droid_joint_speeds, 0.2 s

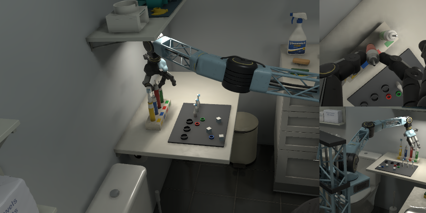R joints -35 76 -83 50 70 79 100, 998 127 1007, 22 -15 -96, -41 -91 4, 21, tips 0 -23 176, 30 94 177, 0 21 178, -30 94 176. Torso joints 470. Base. Camera 35 1268 1800, 55 -65 -52, -81 -58 -12

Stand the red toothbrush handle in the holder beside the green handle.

[-0.01, 0.03, 0.00, -0.01, -0.02, -0.02, 0.02, 0.96, 0.000, 0.000, 0.000, 0.000, 0.000, 0.000, 0.000, 0.000, 0.000, 0.000, 0.000, 0.000, 0.000, 0.000, 0.000, 0.00]
